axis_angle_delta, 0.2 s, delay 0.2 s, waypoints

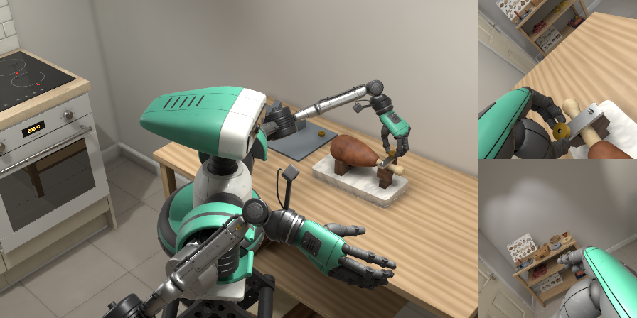R 347 -399 534, 88 28 -38, 34 -94 8, 96, tips 15 -12 123, 21 106 124, 4 106 125, -13 107 122, -28 104 102. L 521 488 153, 0 0 -100, -70 71 0, 19, tips 16 -30 124, 23 -64 125, 6 -64 125, -10 -41 57, -22 -41 51. Base. Camera 213 -1267 1325, -10 82 -56, 100 7 -6

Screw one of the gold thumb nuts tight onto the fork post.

right position: 0.0 -0.1 0.0
left position: 0.0 -0.1 0.1; rotation: 0.15 0.00 -0.99 3.2; gripper: 2.3; thumb: 0.0 0.1 0.0; index: 0.1 -0.3 0.0; middle: 0.0 -0.3 0.0; ring: 0.0 0.0 0.0; little: 0.1 0.1 0.1
base: 0.0 0.0 0.0
